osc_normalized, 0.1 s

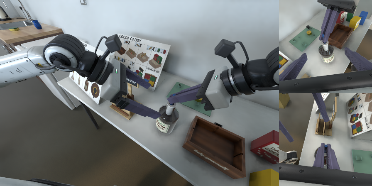R 423 -63 211, 30 58 -76, 89 -46 0, 8. L 396 18 228, 23 -72 -66, -95 -30 0, 128. Camera 150 14 491, 70 12 -70, 17 -99 0

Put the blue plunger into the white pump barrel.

[0.001, 0.000, -0.004, 0.000, 0.000, 0.000, 0.56, 0.000, 0.000, 0.000, 0.000, 0.000, 0.000, -1.00]
